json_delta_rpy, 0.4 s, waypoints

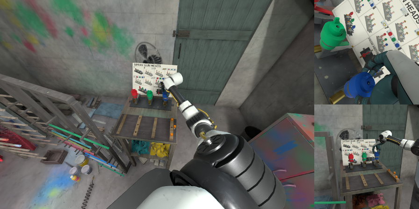R 534 -544 971, -1 -5 -100, 96 -27 0, 44, tips 14 17 124, 24 75 125, 6 77 125, -10 42 56, -22 42 51. Base. Head -40 45. Camera 55 -57 1538, 54 -45 -71, -64 -77 0

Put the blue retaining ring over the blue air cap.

{"arm": {"position": {"x": -0.5, "y": 0.1, "z": -1.3}, "rotation": {"roll": 0.0, "pitch": 0.2, "yaw": -1.1}, "grip": 0.51, "thumb": {"thumb_x": 0.1, "thumb_y": -3.6, "thumb_z": 0.2}, "index": {"index_x": 0.1, "index_y": 3.5, "index_z": 0.1}, "middle": {"middle_x": 0.1, "middle_y": 3.4, "middle_z": 0.1}, "ring": {"ring_x": -0.1, "ring_y": -0.1, "ring_z": 0.1}, "little": {"little_x": 0.5, "little_y": -0.5, "little_z": 0.3}}, "base": {"forward": -0.1, "left": -0.1, "turn_left": 0.0}}
